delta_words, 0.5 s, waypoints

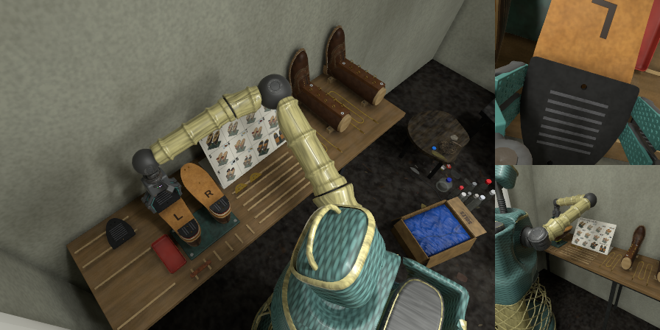R -345 1129 571, 4 99 -9, -76 -2 -65, 103. Base. Camera 1299, -2 84 54, 100 3 0

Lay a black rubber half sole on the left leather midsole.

R right 1 down 9 near 1 tipaway 0 close 9 B500500500
